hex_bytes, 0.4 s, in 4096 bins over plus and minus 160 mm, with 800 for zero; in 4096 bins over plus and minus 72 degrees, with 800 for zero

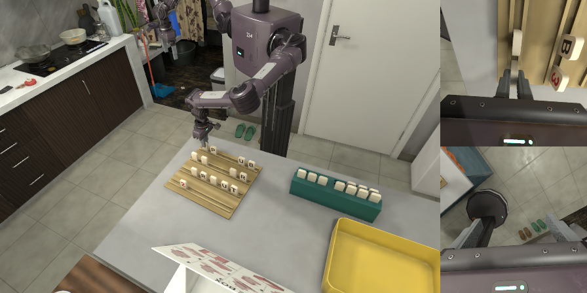R -301 554 1317, 0 100 0, -55 0 84, 110. L -137 887 951, 0 100 0, -53 0 -85, 11. Base. Camera 943, -5 69 72, 100 6 0

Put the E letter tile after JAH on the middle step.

80080080080080080000088F820580800800800FFF800800800
